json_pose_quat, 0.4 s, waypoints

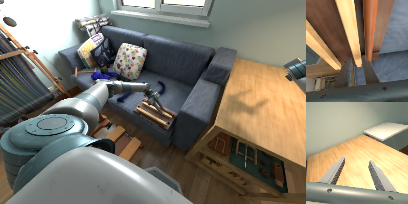R 933 -377 984, 82 -41 -39, -54 -78 -31, 70. L 632 260 551, -2 -67 -74, 100 -3 0, 29. Base. Head 32 49. Camera 123 41 1300, 56 35 -75, 52 -85 0
{"right": {"position": [0.933, -0.377, 0.984], "rotation": [0.033, 0.767, -0.330, 0.550], "gripper": 0.070}, "left": {"position": [0.632, 0.260, 0.551], "rotation": [0.252, 0.671, 0.648, -0.259], "gripper": 0.029}, "base": [0.000, 0.000, 0.000], "head": [0.550, 0.849]}

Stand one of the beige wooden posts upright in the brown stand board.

{"right": {"position": [0.933, -0.377, 0.985]}, "left": {"position": [0.633, 0.260, 0.528]}, "head": [0.548, 0.849]}
